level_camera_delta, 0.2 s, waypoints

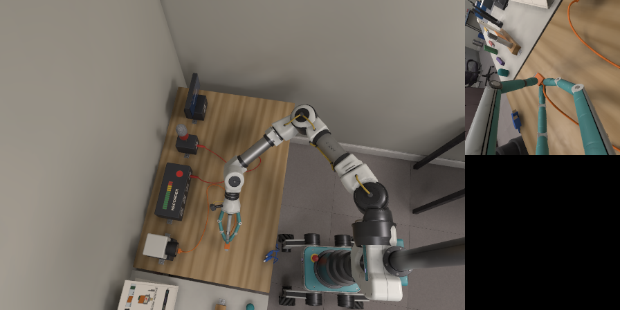R -77 1551 153, -11 65 -75, 4 75 65, 10, tips 0 -17 200, 8 4 203, -7 4 203. Camera 1619, -3 95 32, 100 4 0

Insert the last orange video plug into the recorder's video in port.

R483500517500532504490t500500500i490498497m510499497
